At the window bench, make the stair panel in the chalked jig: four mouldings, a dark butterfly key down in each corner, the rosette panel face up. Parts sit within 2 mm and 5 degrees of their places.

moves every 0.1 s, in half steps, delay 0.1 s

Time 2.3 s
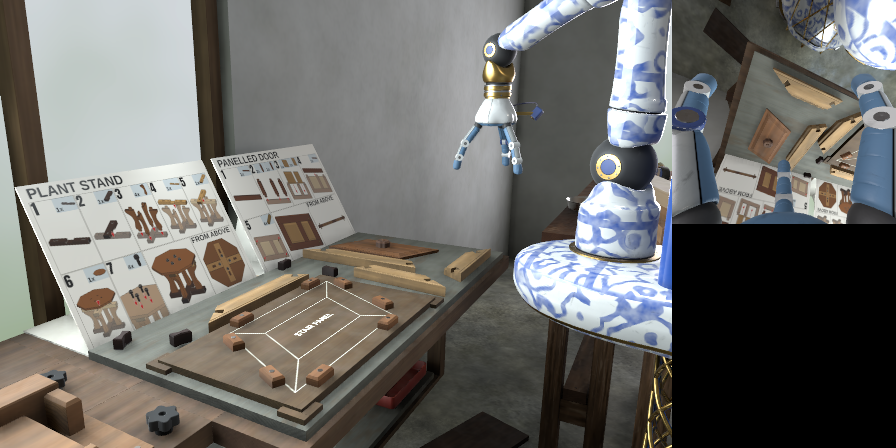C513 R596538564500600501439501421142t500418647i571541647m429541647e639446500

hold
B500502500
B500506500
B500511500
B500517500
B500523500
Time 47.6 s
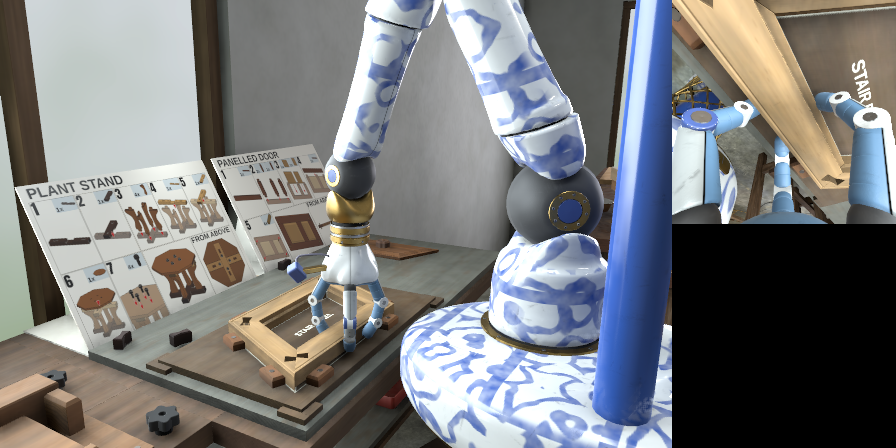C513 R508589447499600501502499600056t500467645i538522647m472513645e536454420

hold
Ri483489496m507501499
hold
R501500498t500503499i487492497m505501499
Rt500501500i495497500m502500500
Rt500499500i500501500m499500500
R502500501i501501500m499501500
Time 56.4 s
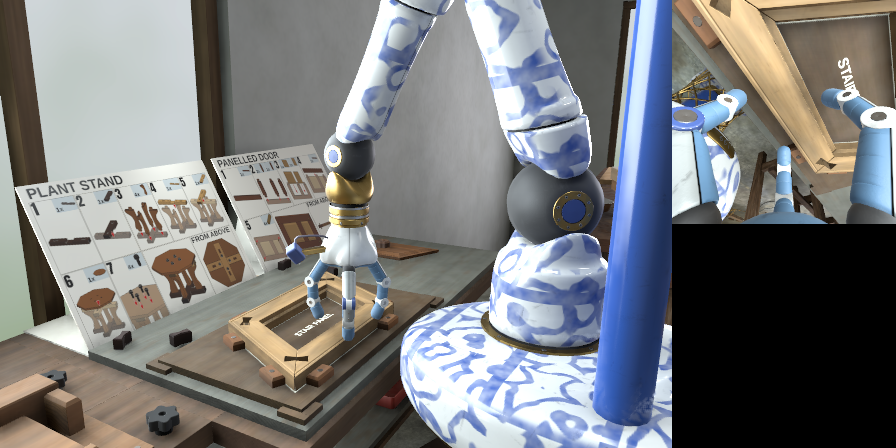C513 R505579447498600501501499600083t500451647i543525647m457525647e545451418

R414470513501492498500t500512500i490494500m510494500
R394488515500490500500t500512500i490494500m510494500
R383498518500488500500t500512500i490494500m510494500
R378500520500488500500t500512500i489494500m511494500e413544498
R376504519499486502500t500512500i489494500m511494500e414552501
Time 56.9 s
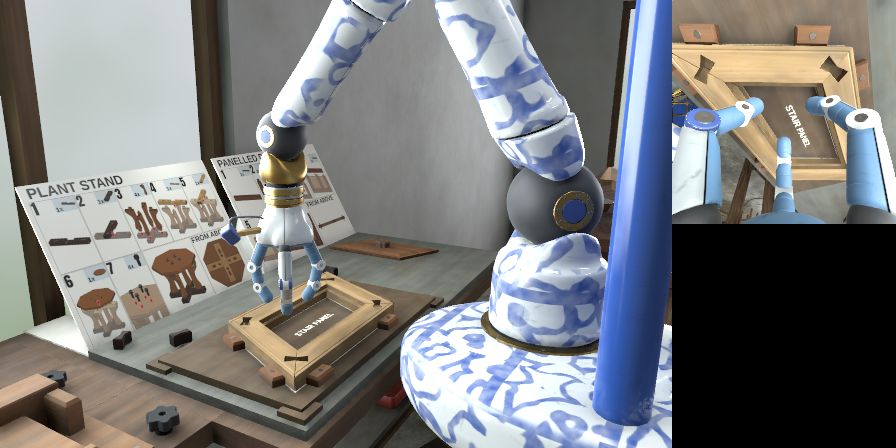C513 R477575452500600501491499600045t500471647i527515647m473516647e528458417

R374510518499486502500t500505500i494497500m509495500
R381522519499488502500t500505500i495497500m505497500
R388530518501490503500t500502499i498498499m502499499
R411532514501492503500t500506498i493496497m505497497
R436530511501492503500t500501499i498499499m502499499
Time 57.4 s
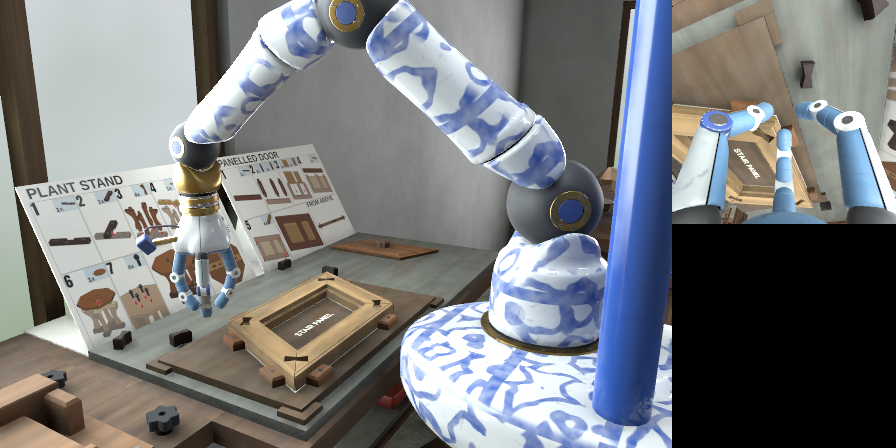C513 R447581456501600501481499598026t500480646i518510646m482511646e507476420

R461522508t500504499i495497498m506497498
R482512503t500506498i492496497m509495497
R495504501t500508497i491495496m510494496
Rt500496502i504503503m495503503
hold
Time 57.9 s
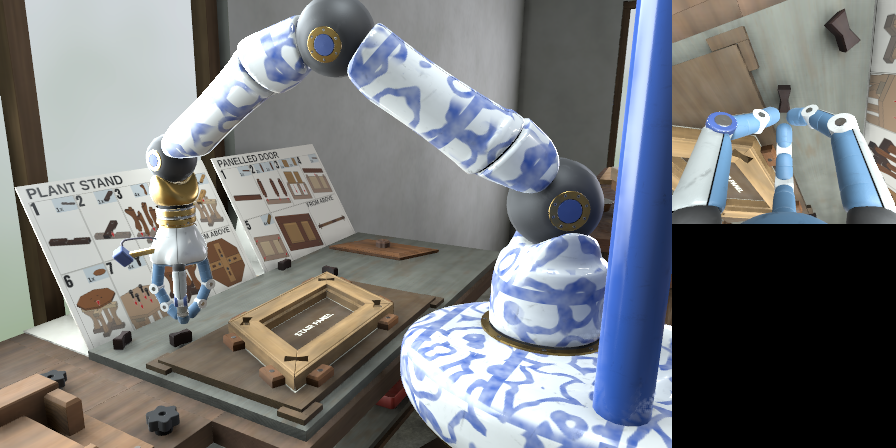C513 R441584457500600501479499598009t500486644i511506643m490506643e503481421

hold
R500504500
R500508500
R500514500i501500500
R500520500
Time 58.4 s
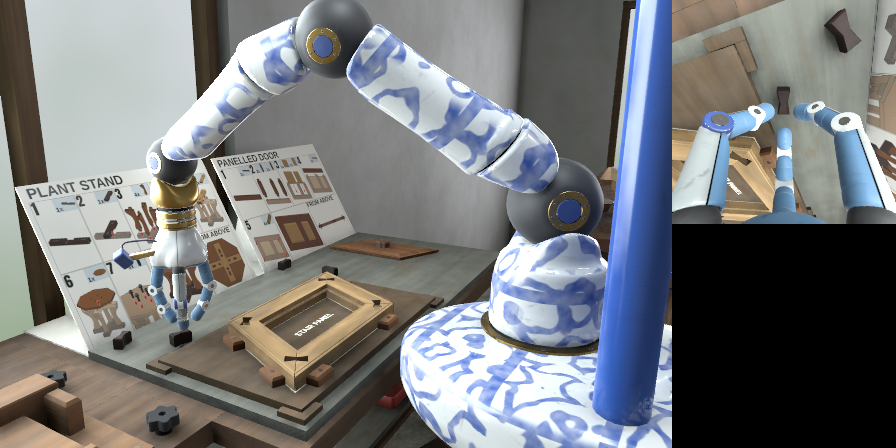C513 R441586457500600501479499598025t500479647i518511647m482511647e503481422

R500522500
R500520500t500503500i497498500m503498500
R500514500t500505500i495497500m505497500
R500508500t500505500
R500504500t500505500i495497500m505497500
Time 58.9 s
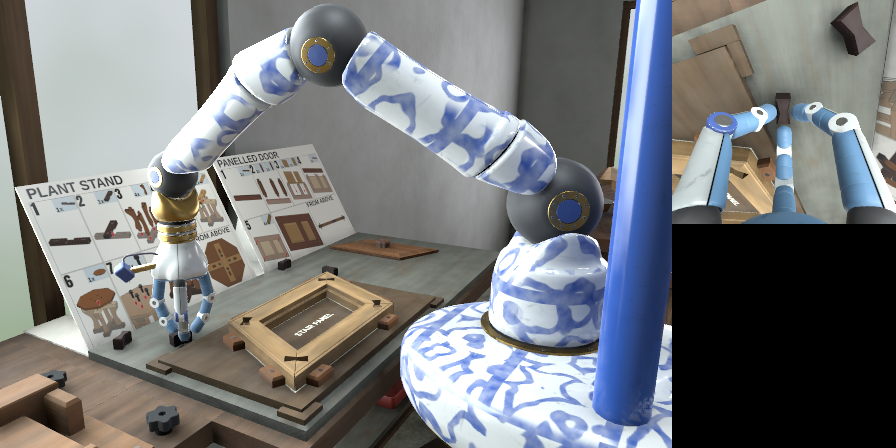C513 R441590457500600501479499598017t500484647i514508647m486508647e501483422

Rt500505500i495497500m505497500
Rt500505500i495497500m505497500
Rt500502499i497498498m503498498
Rt500506497i492495495m508495495
Rt500510494i487492491m513492491
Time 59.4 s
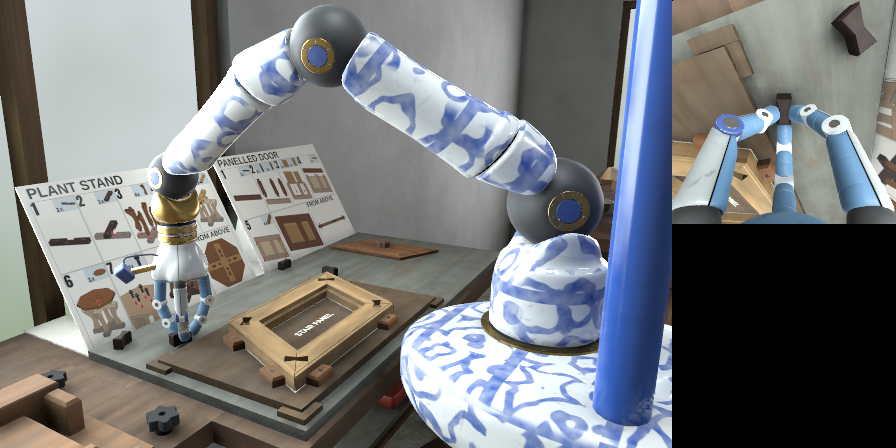C513 R441591457500600501479499598010t500487647i511506647m489506647e501484422

Rt500511494i486492491m514492491
hold
hold
R500494500m513493493
R502486501
R506468501500496500500
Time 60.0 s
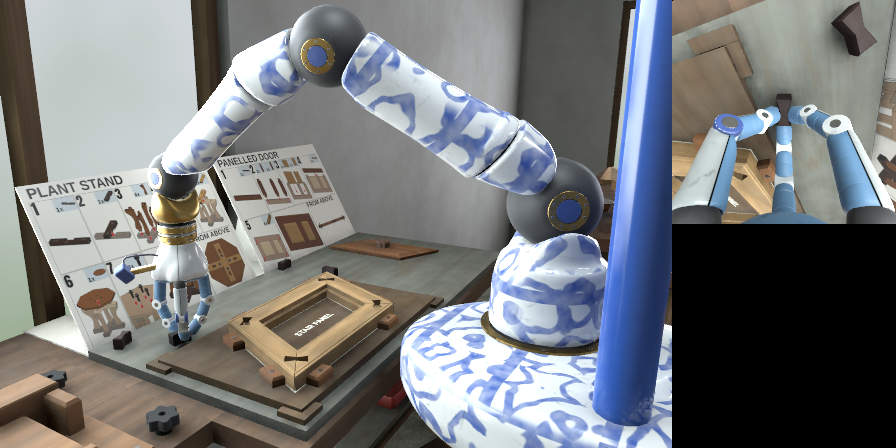C513 R441590457500600501479499598008t500488646i511506646m490506646e501483422

R515452502500488500500
R533448503503468499500
R551454504504450498500
R568470507504434498500
R578488508505424496500
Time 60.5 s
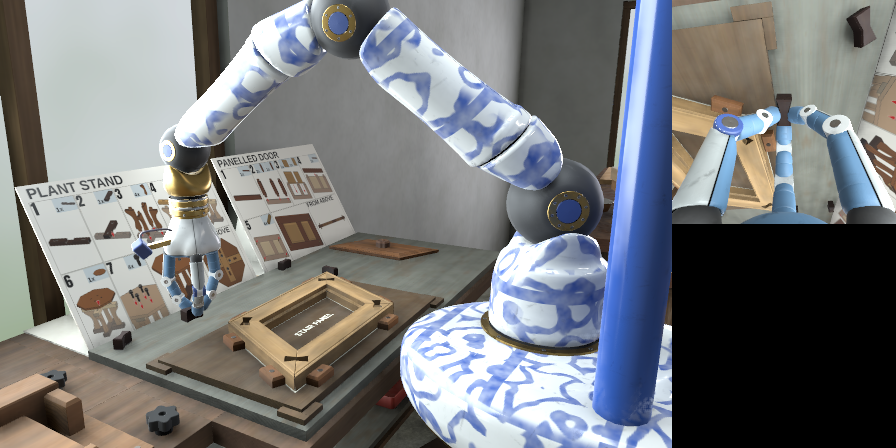C513 R450578458499600503452497588008t500488646i510506646m490506646e512471423

R574500508505430496500
R560506504505440496500
R539508504502460497500
R521508503502478497500
R508508502
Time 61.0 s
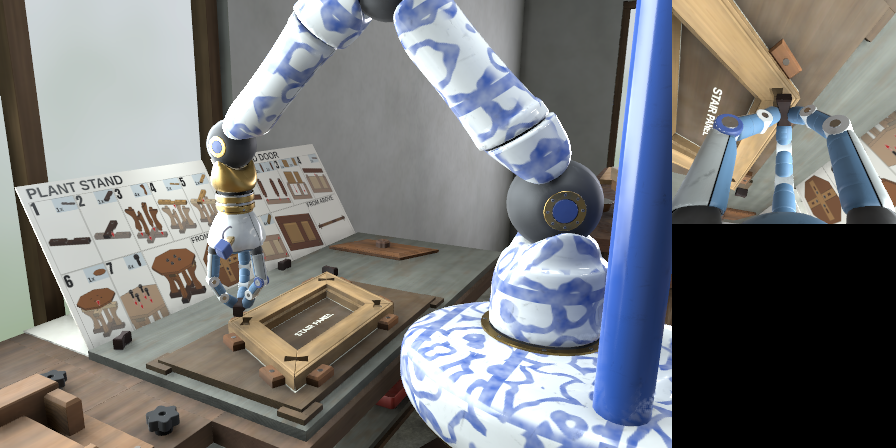C513 R465579460500600506414497551008t500488646i510506646m490506646e520464425

hold
R500502500
hold
Ri488491492
hold
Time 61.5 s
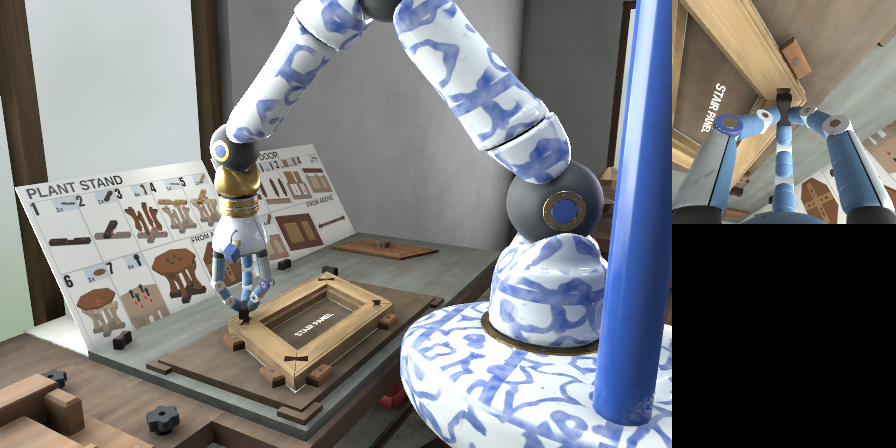C513 R466580460500600507413497549008t500488646i511506646m490506646e520464425

hold
R501504498
R501508498
R501508498
R500508500
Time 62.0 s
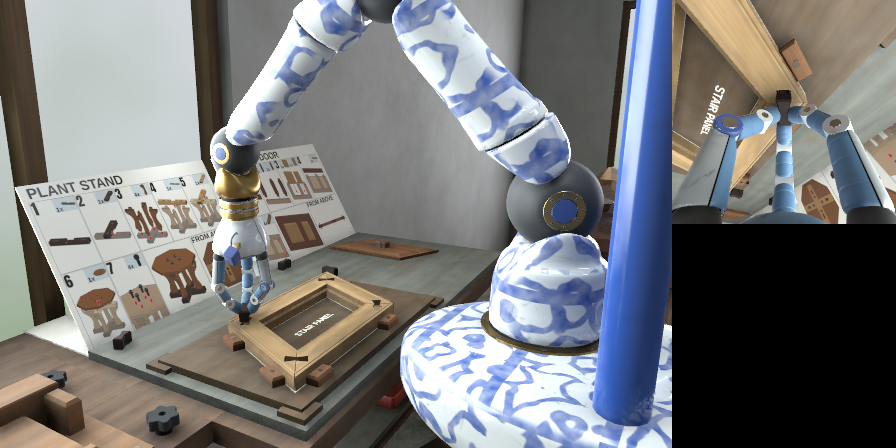C513 R466581460500600507413497549008t500488646i511506646m490506646e519465425

R500506500
R500504500
R501504498497500501500
R500504500496500500500
R501504503491498499500
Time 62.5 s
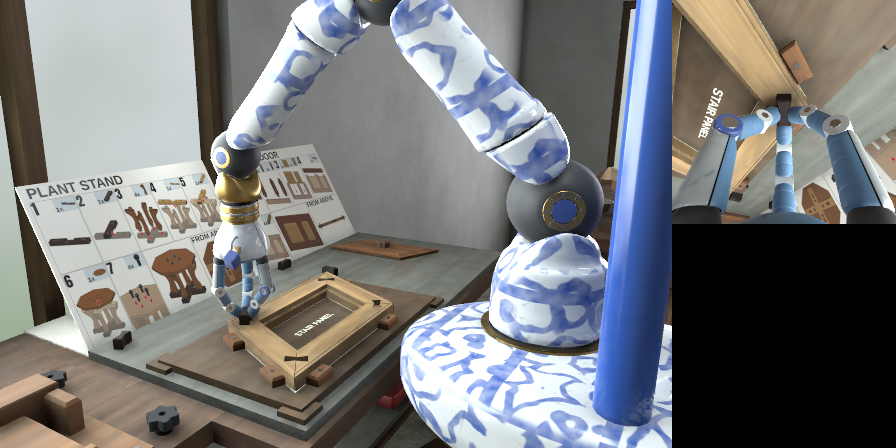C513 R466583460500600505413498549008t500488646i511506646m490506646e519465426

R501506503490498501500
R499506502493500500500
R499506502496500500500
hold
R500500500
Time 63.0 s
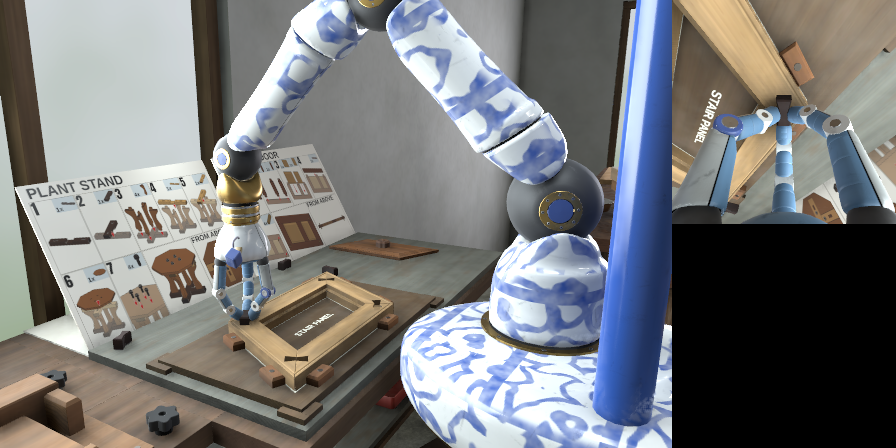C513 R466584460500600499413501549008t500487646i511506646m490506646e518466429

hold
hold
Rt500508496i490494495m509495495
Rt500503498i497498498m503498498
Rt500499500i501500500m499500500
Rt500499500i501500500m499501500
